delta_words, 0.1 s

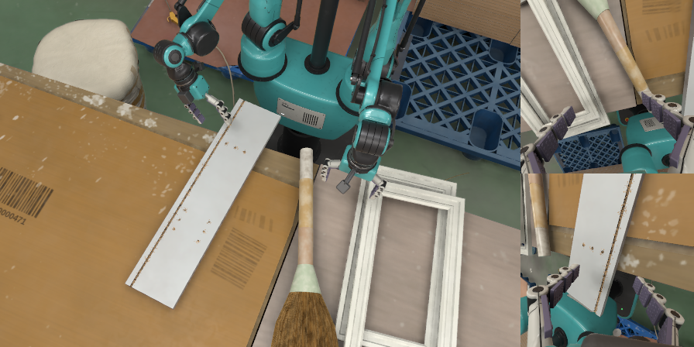R -110 1252 768, 43 86 -27, -79 50 35, 99. L 253 1138 504, 0 100 0, -92 0 38, 116. Camera 1320, 2 90 43, 100 -2 0

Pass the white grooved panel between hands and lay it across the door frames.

R right 1 up 10 away 41 tipnear 6 cw 1 tipright 9 L right 0 tipaway 0
